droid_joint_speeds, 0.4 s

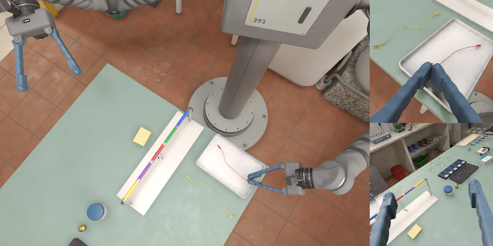R joints -7 51 61 109 -110 104 -61, 421 -544 371, 81 47 -34, 49 -87 -5, 124. L joints 31 39 -45 101 -112 65 -67, 512 55 39, 14 -80 -59, -98 -17 0, 0. Camera 645 -149 988, -28 -6 -96, -21 98 0

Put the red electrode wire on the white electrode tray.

[0.00, 0.00, 0.00, 0.00, 0.00, 0.00, 0.00, 0.00, 0.00, 0.00, 0.00, 0.00, 0.00, 0.00, 0.00, 0.88]
